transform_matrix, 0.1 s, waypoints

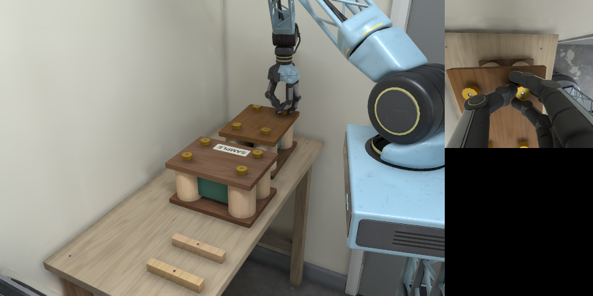R 378 -654 175, 0 -1 -100, -96 30 0, 22, tips 0 -15 174, 30 -10 172, 0 30 179, -30 -5 172. Base. Camera 245 782 754, 22 -86 -47, -97 -24 -3
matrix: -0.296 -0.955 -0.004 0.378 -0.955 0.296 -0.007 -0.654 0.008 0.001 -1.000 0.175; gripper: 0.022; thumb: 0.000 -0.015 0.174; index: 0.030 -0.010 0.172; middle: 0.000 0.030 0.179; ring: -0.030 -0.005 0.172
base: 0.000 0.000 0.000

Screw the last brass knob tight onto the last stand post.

matrix: -0.476 -0.880 0.004 0.378 -0.880 0.475 -0.007 -0.654 0.004 -0.006 -1.000 0.176; gripper: 0.007; thumb: 0.000 0.003 0.166; index: 0.030 -0.009 0.172; middle: 0.000 0.003 0.170; ring: -0.030 -0.006 0.171
base: 0.001 0.000 0.000
